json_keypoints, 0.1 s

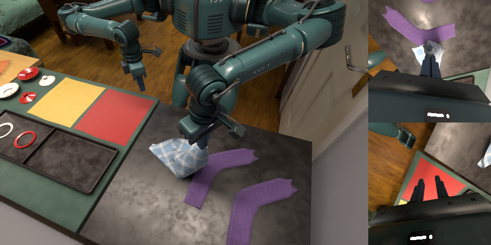R 358 -153 890, 1 0 -100, 72 69 0, 28. L 556 159 941, 1 0 -100, 84 -54 1, 2. Base. Camera 833 240 1414, -55 -26 -79, -36 93 -5
{"right": {"points": [357.0, -152.4, 1010.3, 340.5, -169.3, 890.3, 375.0, -136.5, 890.4]}, "left": {"points": [555.5, 159.7, 1061.1, 565.5, 153.5, 941.2, 547.2, 165.2, 941.1]}, "base": [0.0, 0.0, 0.000]}

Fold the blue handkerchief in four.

{"right": {"points": [370.7, -111.2, 1005.3, 351.5, -123.3, 885.1, 392.3, -98.8, 885.5]}, "left": {"points": [574.3, 176.3, 1044.1, 585.4, 169.4, 924.2, 565.0, 182.4, 924.1]}, "base": [-0.2, 0.3, 0.000]}
